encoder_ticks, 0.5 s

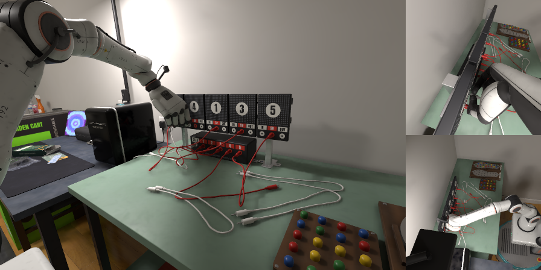R joints -27 33 68 -58 91 109, 745 204 900, 40 22 -89, -3 -97 -26, 0, tips 24 54 155, 26 79 157, 9 65 89, -15 62 79, -32 60 72. Torso joints 328. Base. Camera 125 -385 1097, 77 58 -28, 59 -81 -6
1740,2425,2817,1387,3082,3290,0,24,54,155,26,79,157,9,65,89,-15,62,79,-32,60,72,328,0,0,2048

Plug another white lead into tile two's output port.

1741,2437,2796,1384,3088,3281,0,30,80,139,32,53,138,9,64,88,-15,62,79,-31,60,71,328,0,0,2048
